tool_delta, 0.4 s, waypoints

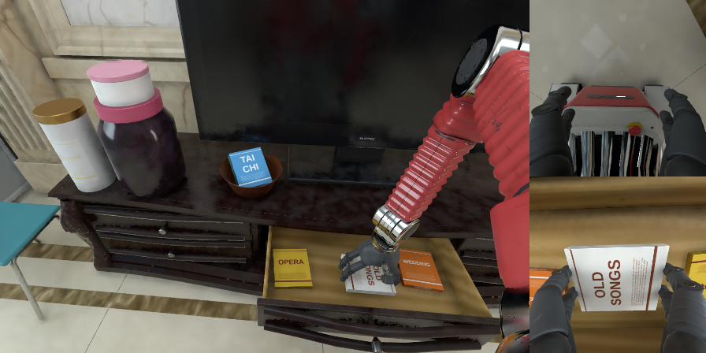R 288 676 401, 1 100 6, -100 0 9, 122, tips 18 -70 148, 18 68 148, -18 69 148, -18 -69 147. L -91 707 54, 0 100 0, 76 0 65, 126, tips 18 74 147, 18 -74 147, -18 -74 147, -18 74 147. Head -40 39. Camera 751, 0 63 78, 100 0 0

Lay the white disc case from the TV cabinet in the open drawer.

R500501511500500500486t500517504i500470505m500471505r500532505 L500500500
